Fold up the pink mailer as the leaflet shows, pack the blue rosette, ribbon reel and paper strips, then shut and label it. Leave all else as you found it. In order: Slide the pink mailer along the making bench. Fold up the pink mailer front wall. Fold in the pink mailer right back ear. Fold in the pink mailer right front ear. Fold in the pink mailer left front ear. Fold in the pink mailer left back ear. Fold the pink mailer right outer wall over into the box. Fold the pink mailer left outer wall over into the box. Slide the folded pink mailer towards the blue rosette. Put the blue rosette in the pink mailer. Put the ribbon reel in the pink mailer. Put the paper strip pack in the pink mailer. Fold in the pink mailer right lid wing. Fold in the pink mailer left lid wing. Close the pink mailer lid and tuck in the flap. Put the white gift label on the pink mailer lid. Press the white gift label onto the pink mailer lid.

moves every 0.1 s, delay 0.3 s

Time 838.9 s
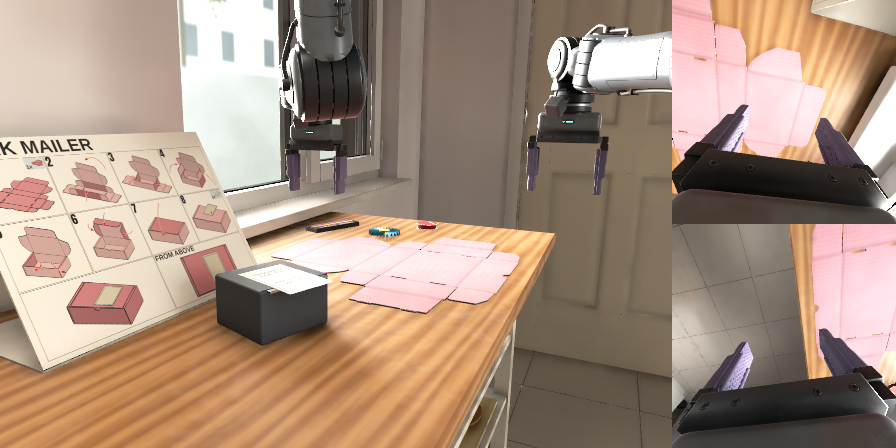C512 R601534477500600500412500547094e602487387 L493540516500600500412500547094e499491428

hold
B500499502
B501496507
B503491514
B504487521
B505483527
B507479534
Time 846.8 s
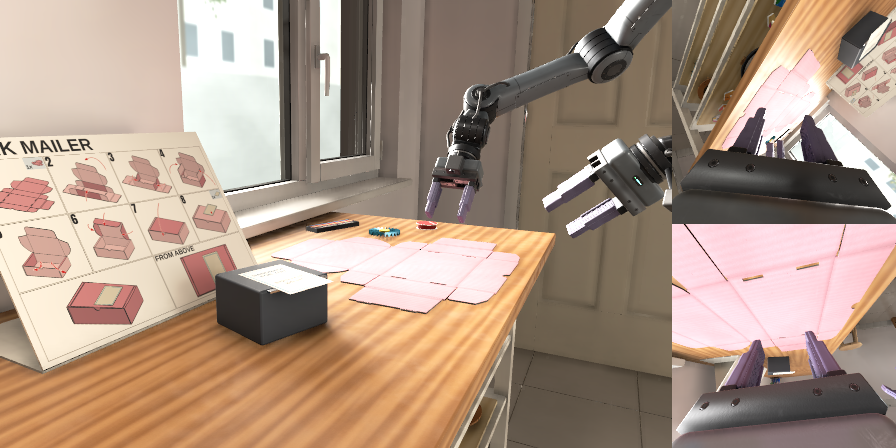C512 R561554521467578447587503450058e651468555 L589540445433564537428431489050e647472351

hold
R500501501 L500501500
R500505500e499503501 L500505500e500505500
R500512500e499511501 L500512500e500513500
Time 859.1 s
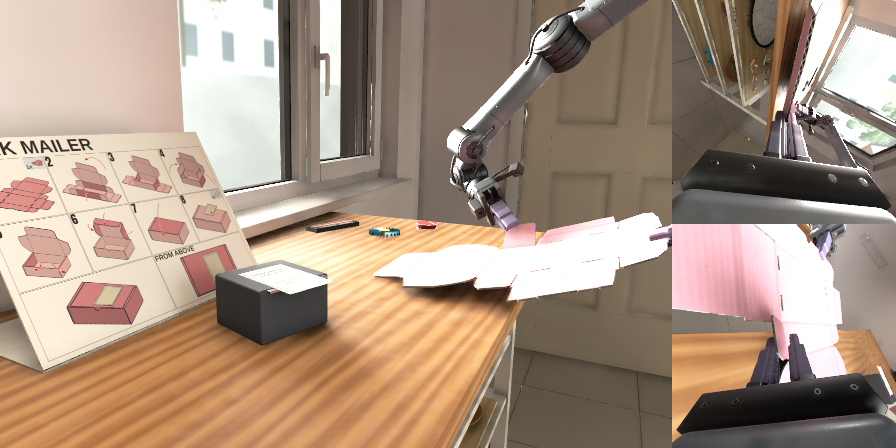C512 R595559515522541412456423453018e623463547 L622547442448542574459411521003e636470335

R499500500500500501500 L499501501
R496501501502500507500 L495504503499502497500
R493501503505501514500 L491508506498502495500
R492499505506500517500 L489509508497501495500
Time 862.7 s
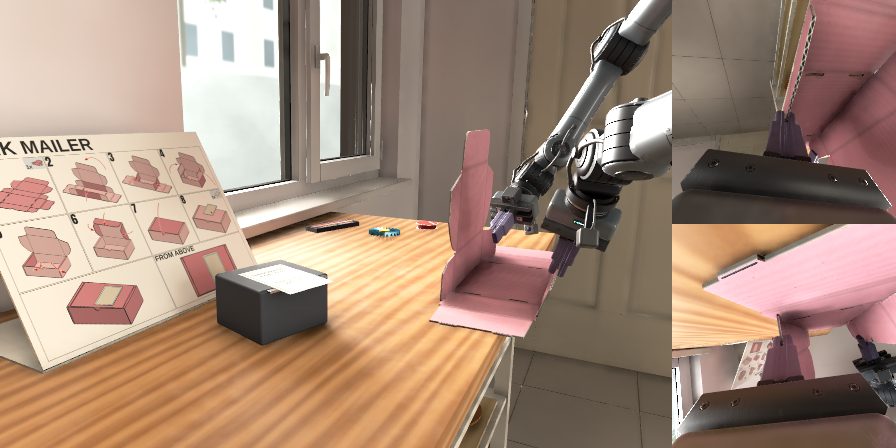C512 R585565523440550437572500431002e669463571 L593563457497587549415472545003e607483346

R497501499494507484500 L498500502497501494500
R498501499495507484500 L498500502497501495500
R498501498495508484500 L499500502497501495500
R498501498496509484500 L499500502497501496500
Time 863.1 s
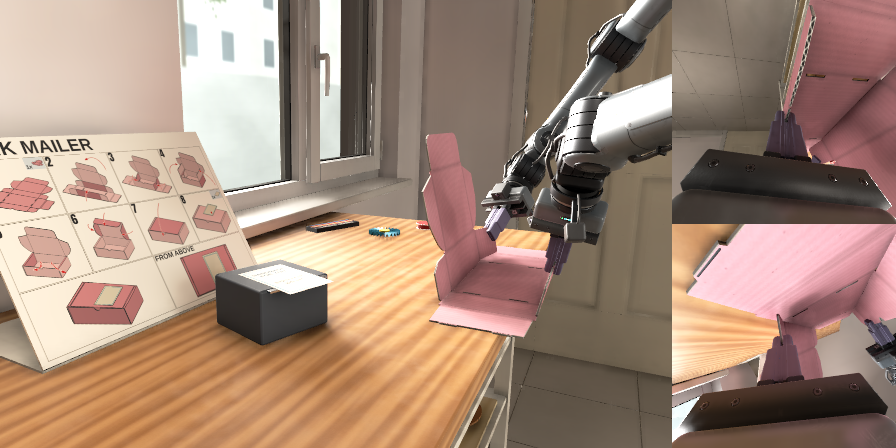C512 R584564523446557438562476425002e667461572 L591562457506589545413483546003e603485350

R498501498497509483500e490494502 L499500501498501496500
R497502498498508483500 L499501501498501496500
R497502498498508483500 L499501501498501496500
R497502498498508483500 L499500502498501496500
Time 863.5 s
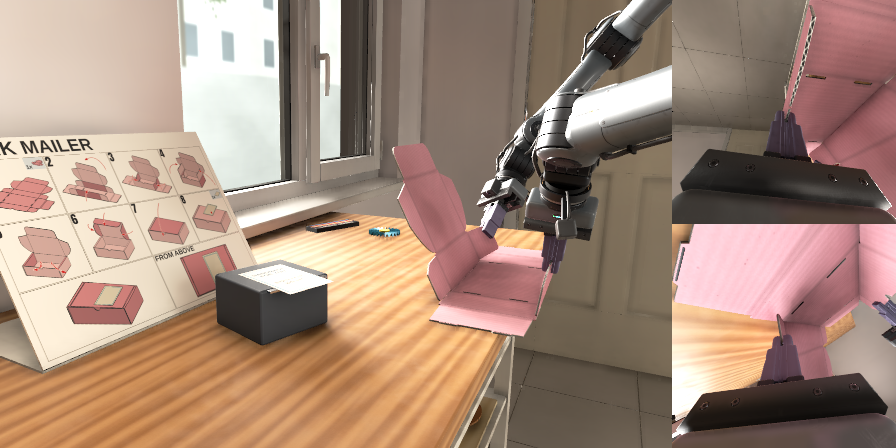C512 R582563523453565440544458420002e665460573 L591562458512590541412490546003e601487354

R497502498499507483500 L499500502498501496500
R497503498500507483500 L500501502498501497500
R497503498500507484500 L500500501498501497500
R499503498500504490500 L500500501
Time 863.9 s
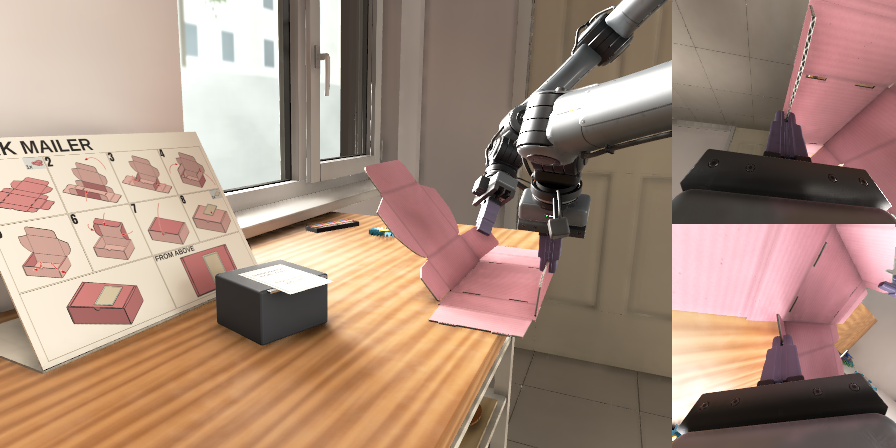C512 R580563523463573443522447418002e660457573 L590562458517591539412496546003e599489357

hold
hold
R502503498500500499540
R502503498500500499540
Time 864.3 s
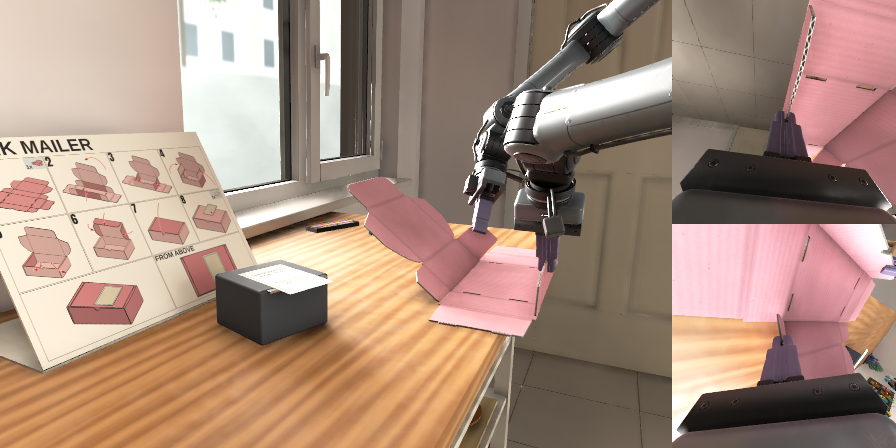C512 R579562523473579445506444417002e653457572 L589562458520591537411500547003e597490360

R502503498500500499540
R502503498500500499540
R502503498500500499540
R501502499500500500540
